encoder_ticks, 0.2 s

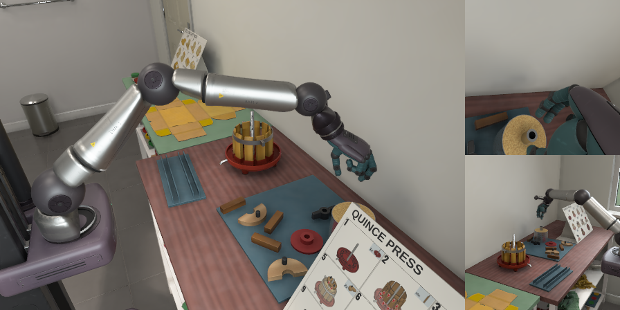R joints -3 53 -43 53 29 47 13, 750 -206 217, 4 5 -100, 77 -64 0, 41, tips 15 19 124, 24 75 126, 6 75 126, -10 41 65, -21 39 59. Torso joints 656. Base. Camera 222 -763 736, 30 79 -53, 92 -38 -5
2010,2654,1559,2647,2382,2583,2199,41,15,19,124,24,75,126,6,75,126,-10,41,65,-21,39,59,656,0,0,2048

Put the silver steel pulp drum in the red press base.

2042,2695,1575,2638,2387,2547,2179,44,15,17,124,24,76,126,6,76,125,-10,41,65,-21,39,59,656,0,0,2048
